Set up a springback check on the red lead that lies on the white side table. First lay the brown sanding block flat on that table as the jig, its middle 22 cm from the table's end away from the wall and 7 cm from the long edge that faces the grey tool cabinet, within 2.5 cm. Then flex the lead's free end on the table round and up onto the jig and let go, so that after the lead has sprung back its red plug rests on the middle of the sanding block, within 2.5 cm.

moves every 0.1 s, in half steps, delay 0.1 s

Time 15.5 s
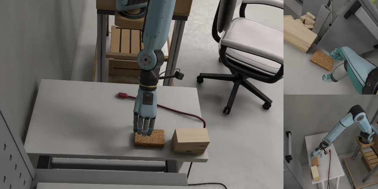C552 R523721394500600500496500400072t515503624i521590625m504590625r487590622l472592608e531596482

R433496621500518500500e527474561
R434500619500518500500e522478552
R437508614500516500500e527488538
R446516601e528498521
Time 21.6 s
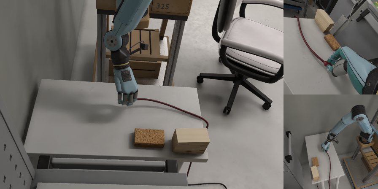C552 R507725420500600500544500410007t515539622i521561625m504561626r487557621l473558610e531596483

R523488448500452500500
R529490438500454500500
R538492424500458500500t501514495i500486495l500499500
R547496413499462498500t501513495i500487495m501491495
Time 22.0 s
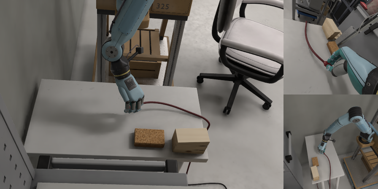C552 R513723408500600500570500428007t516539622i521560625m504560626r487555621l473557610e530601475

R555498411t501512496i500488496
R558498416t501512496i499489496
R557498427500502500500t501511496i499490496e534532479
R552500441498510501500i499491496m500492496e535526484
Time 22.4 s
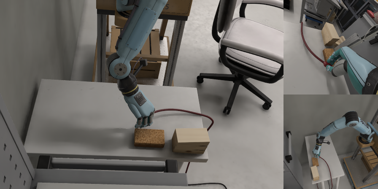C552 R521723395500600500577500436007t515537623i521559625m505560626r487555621l473557610e532606470

R542502454498512501500t501511496
R532506465498512501500
R519514478t501513496
R511520489t502515495i500490497m500491496
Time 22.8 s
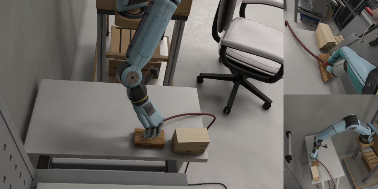C552 R528725386500600500572500431008t515537623i521559625m504560625r487555621l473557610e537610467

R505518497
R502518499
hold
Rt502516494i499492497m500494498
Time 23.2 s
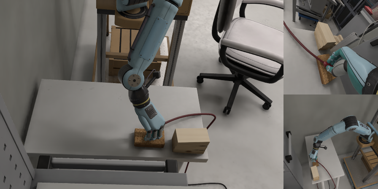C552 R529726385500600500572500430007t515536623i521558625m504559625r487555621l473557610e538612466

hold
hold
hold
Rt501511497i500495498m501496498
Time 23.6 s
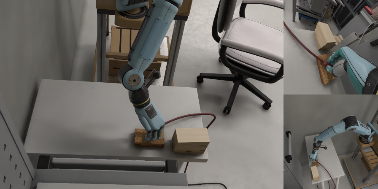C552 R529726385500600499572500431007t515537623i521558625m504560625r487555621l473557610e538612466

Rt501506499i500497499m500497499
R501514504t500502500i500499500m500499500
R501512504t500500499i500501500m499500500
R501510502t500500499m500501500r500501500l500501500
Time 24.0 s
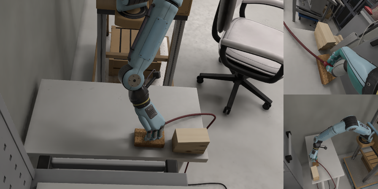C552 R529726385500600499572500430008t515536623i521558625m504559625r487555621l473557610e538612466

R501506502i500502500m500502500r500502500l500502500
R499504502t500499500i500502500
R499500504t500497501i500505501m500505501r500504500l500504500
Rt500492501i500511501m500510501r500508500l500509500
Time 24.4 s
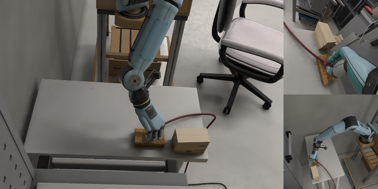C552 R529726385500600500572500430011t515534622i521559624m504561625r487557621l472559610e538612466

R499494502t500486501i500516500m500513500r500510500l499514500
R499478502t500483501i500515500r500514500l500512500
R499460502t500491501i500506500l501510500
R500438506t500498500r500507500l501506500e500470531
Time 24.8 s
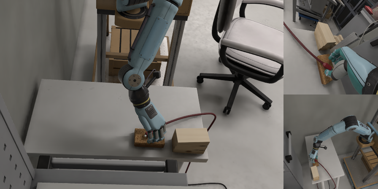C552 R529724385500600500572500431043t515517624i521577625m504574625r487572621l472574610e537610467

R502422514t500502500i500498500r500503500e499460544
R501408535e496446563
R499402552
R499410565
